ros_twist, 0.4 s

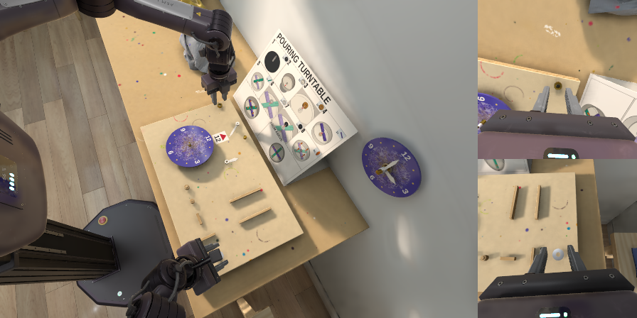R 401 -260 68, 56 6 -83, 10 -99 0, 40. L 609 231 66, 0 0 -100, 99 13 0, 31. Base. Camera 390 -301 767, 24 36 -90, 91 -42 7

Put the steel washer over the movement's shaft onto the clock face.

right_twist: {linear: {x: 0.001, y: 0.000, z: -0.001}, angular: {x: 0.00, y: 0.00, z: 0.00}}
right_gripper: {position: 0.040}
left_twist: {linear: {x: 0.000, y: 0.001, z: -0.004}, angular: {x: 0.01, y: 0.01, z: 0.01}}
left_gripper: {position: 0.031}
cmd_vel: {linear: {x: 0.000, y: 0.000}, angular: {z: 0.000}}
